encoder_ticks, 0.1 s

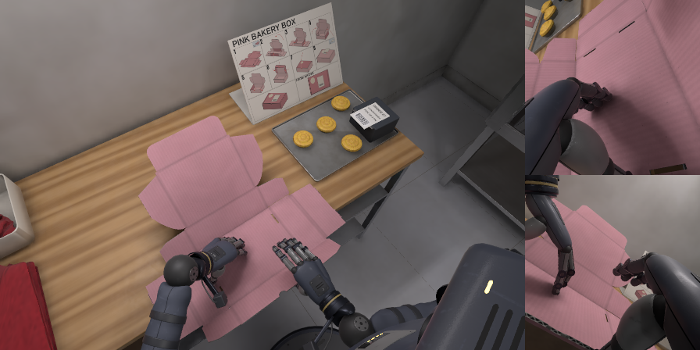R joints -10 25 -63 128 -74 -65 74, 357 -38 882, 70 5 -71, 71 5 71, 96, tips 13 -17 121, 21 106 124, 4 107 125, -13 107 121, -28 104 102. L joints 28 34 -43 103 64 -67 -34, 459 85 817, 1 -1 -100, -26 97 -2, 96, tips 15 12 123, 21 -106 124, 2 -107 125, -13 -107 121, -28 -105 102. Torso joints 711. Base. Camera 173 154 1728, 45 -29 -84, -54 -84 0
1930,2333,1329,3500,1206,1313,2889,96,13,-17,121,21,106,124,4,107,125,-13,107,121,-28,104,102,2367,2434,1554,3225,2771,1282,1666,96,15,12,123,21,-106,124,2,-107,125,-13,-107,121,-28,-105,102,711,0,0,2048

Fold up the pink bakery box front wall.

1977,2278,1393,3538,1418,1267,2721,93,16,-9,124,21,106,124,4,107,125,-13,107,121,-28,104,102,2368,2430,1547,3216,2769,1276,1664,96,15,12,122,21,-105,124,4,-106,125,-13,-107,121,-28,-105,102,711,0,0,2048
